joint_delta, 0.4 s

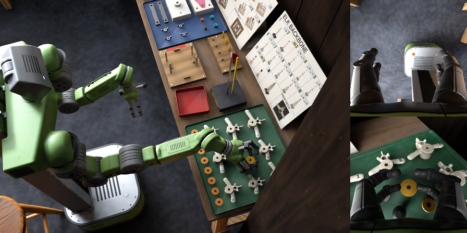R joints 6 15 81 8 -2 -64 131, 772 -332 845, 72 -34 -60, -42 -91 0, 23, tips 18 -22 129, 18 17 128, -18 24 130, -18 -24 130. L joints -3 -62 94 85 110 159 -157, 342 184 715, 0 0 -100, 0 -100 0, 126, tips 18 74 147, 18 -74 147, -18 -74 147, -18 74 147. Torso joints 478. Base. Camera 401 -746 2196, 7 47 -88, 96 -28 -7

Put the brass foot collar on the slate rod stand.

R498519507516523451502497t500500500i500497499m500492497r500509497 L500492510496506493506500 T498 B500500500
